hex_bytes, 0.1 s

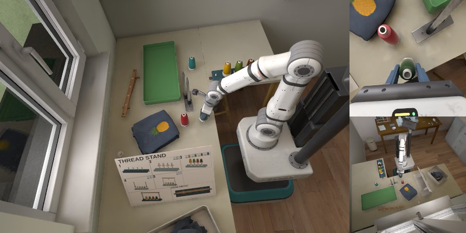R 44 1029 630, -24 97 8, 33 0 94, 43. Base. Camera 1907, -9 85 51, 99 11 0

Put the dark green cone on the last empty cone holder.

7B98FE78C7BF7F28F5A5C800800800
